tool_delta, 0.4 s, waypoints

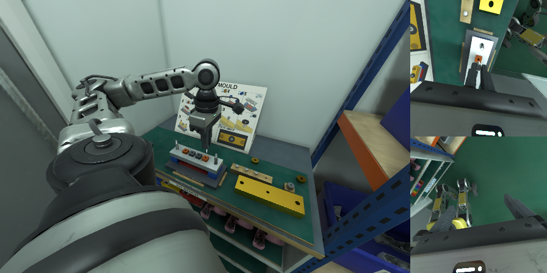R 294 198 -257, 0 100 0, 53 0 -85, 110. L 4 275 349, 0 100 0, -46 0 -89, 10. Base. Head 58 35. Camera 1251, 0 58 82, 100 0 0

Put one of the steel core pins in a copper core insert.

R500500500 L496500517500500500490 B500500500 E499500
